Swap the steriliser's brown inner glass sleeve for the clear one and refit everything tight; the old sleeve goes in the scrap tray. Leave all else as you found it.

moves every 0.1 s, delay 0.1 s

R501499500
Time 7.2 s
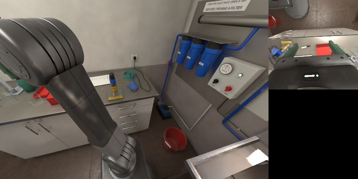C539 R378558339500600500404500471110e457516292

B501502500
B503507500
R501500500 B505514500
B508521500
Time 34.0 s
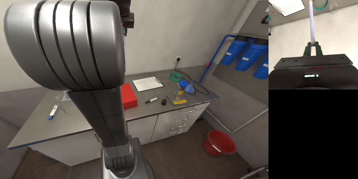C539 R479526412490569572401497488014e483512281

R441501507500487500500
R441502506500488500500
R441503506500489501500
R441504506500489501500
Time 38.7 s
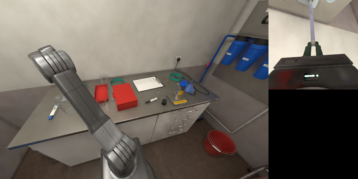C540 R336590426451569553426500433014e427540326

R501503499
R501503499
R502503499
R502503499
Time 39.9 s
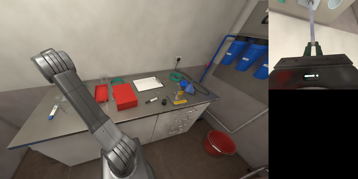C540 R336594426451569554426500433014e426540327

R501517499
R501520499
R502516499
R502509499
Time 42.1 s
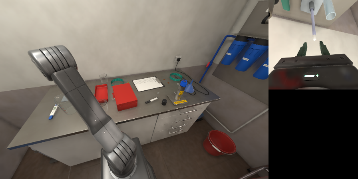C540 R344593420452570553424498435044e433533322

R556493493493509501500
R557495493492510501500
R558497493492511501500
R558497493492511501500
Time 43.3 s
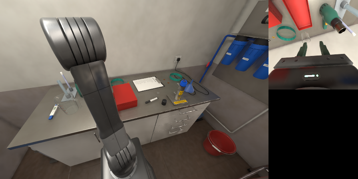C540 R415589413472584547404478483044e468515304

R557499494493515501500
R557499494494516502500
R557499495494517502500
R557500495494517501500
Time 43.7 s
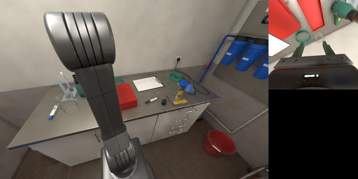C540 R440589411480588544404475507066e475514298

R556500495494517501500
R556500494494518502500
R555500494494519502500
R554500495494519501500
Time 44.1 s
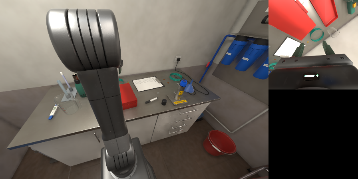C540 R464589408488591540410473534066e479513296

R553500496495519500500
R553500496495519501500
R552500495495518501500
R552501495495518501500
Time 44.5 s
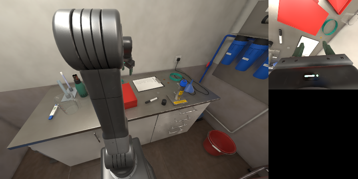C540 R487589406496594534423475559066e481513296

R552501495496519502500
R552501494496519502500
R551501494495519501500
R551500495495519501500
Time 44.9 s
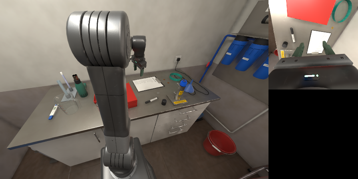C540 R509590404501596528444478579066e484514300

R551501495496518502500
R552501494496518502500
R552502494496519502500
R552502494496519502500
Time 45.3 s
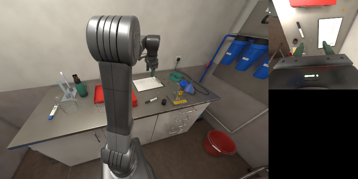C540 R531590402505598521468482593066e489515308

R553502494496518502500
R554502494496518503500
R554503494496518503500
R554503493496518502500
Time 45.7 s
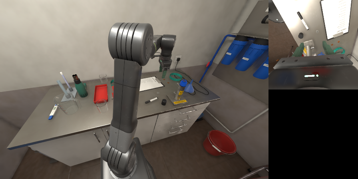C540 R554591400505599513496487599066e499519317

R554503493496518502500
R553504494496517503500
R552505494496516503500
R549507494496515502500
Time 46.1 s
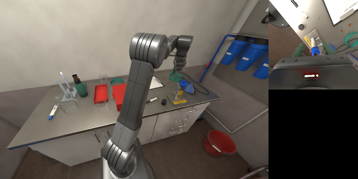C540 R578593398503600506522494597066e512527327

R542508495497513502500
R529509496498509501500
R516509497499506500500
R506505498
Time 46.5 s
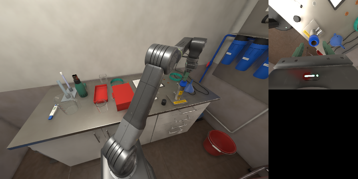C540 R596597396500600501540499592066e525536335

hold
hold
hold
hold
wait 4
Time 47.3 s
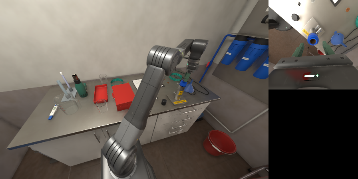C540 R598598396501600500542500591066e526537336

R498500499
R497500499
hold
hold
hold
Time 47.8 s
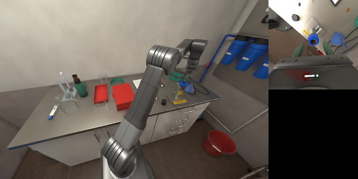C540 R597598396501600500542500591066e526537335

R498514499
R497528499500499501500
R498531499
R499525499
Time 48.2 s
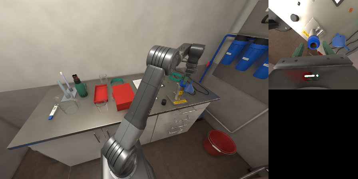C540 R597606396500600500542500591066e526537336

R499514499
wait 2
R499499498500500500460
R499499499500500500460
R499499499500500500460
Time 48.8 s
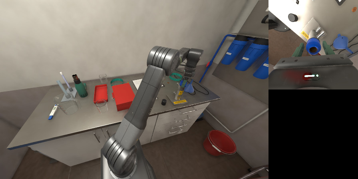C540 R597612396500600500542500591066e527538336

hold
R499499499500500500460
R499499498500500500490
R499499498500500500490
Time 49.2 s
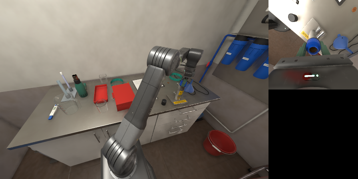C540 R597612396500600500542500591046e527538336

R499499498500500500490
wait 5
R499499498500479500500
R499499498500458500500
R499499498500449500500
R499499499500449500500
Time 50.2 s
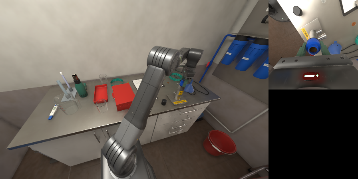C540 R597611396500600500504500600046e527538336

R499499499500449500500
R499499499500448500500
R499499500500448500500
R499499500500449500500
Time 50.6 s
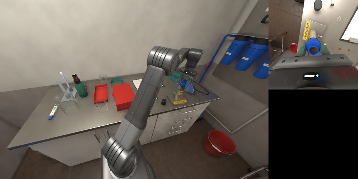C540 R597611396500600500433500575046e527538337

R499499500500449500500
R498499500501448500500
R498499500501448500500
R498499501500449500500
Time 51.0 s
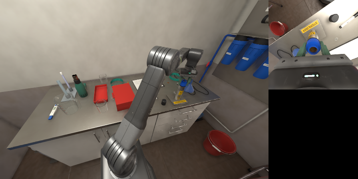C540 R597611396500600500400500508046e527538336

R497499501500449500500
R497499501500448500500
R497499501500448500500
R497499500500449500500
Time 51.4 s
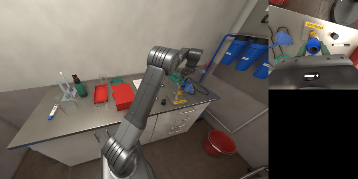C540 R597611396500600500422500437046e526538337

R496499500500449500500
R496499500500448500500
R496499500500448500500
R496499499500449501500
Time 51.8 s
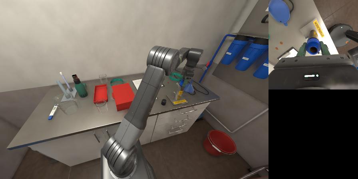C540 R597611396501600500487500401046e526538336

R496499499500449500500
R496499499500452500513
R497499499500469500500
hold
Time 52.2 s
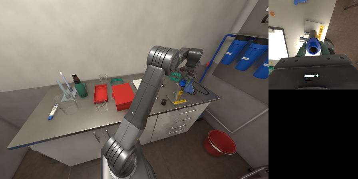C540 R597611396501600500555500416046e526538336

R497499498
hold
hold
R500499499500504500500
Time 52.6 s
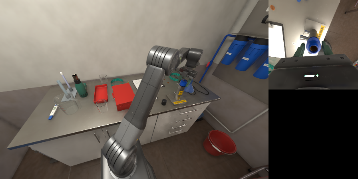C540 R597611396500600500558500419059e526538336

R500499499500523500500
R499499499500543500500
R499499499500553500500
R499499499500555500500
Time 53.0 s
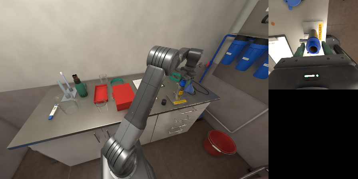C540 R597611396500600500519500402059e527538336

R499499499500556500500
R499499499500556500500
R499499499500555500500
R499500499500555500500
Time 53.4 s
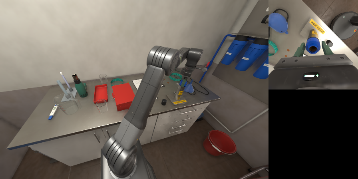C540 R597611396500600500441500419059e527538336

R499500499500555500500
R499499499500556500500
R499499499500556500500
R499499499500555500500
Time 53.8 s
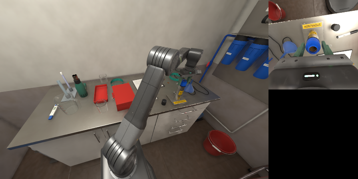C540 R597611396500600500401500489059e527538336

R500499499500555500500
R500499499500555500500
R499499499500555500500
R499499499500556500500
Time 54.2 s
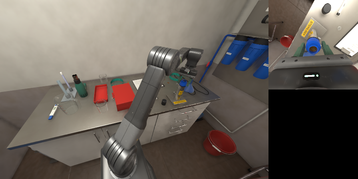C540 R597611396500600500424500565059e527538337

R499499499500556500500
R499500499500555500500
R499499499500555500500
R499499499500555500500
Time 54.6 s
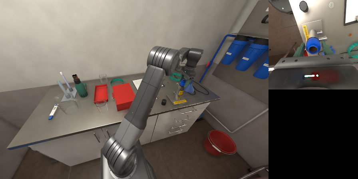C540 R597611396500600500496500600059e527538337

R499499499500556500500
R499499499500556499500
R499499499500555499500
R499499499500555500500
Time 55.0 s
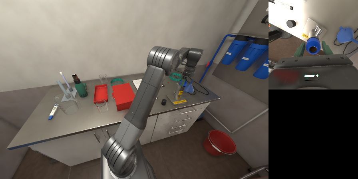C540 R597611396500600500571500571059e527538337

R499499499501555500500
R499499499500555500500
R499499499500556500500
R499499499500552500500
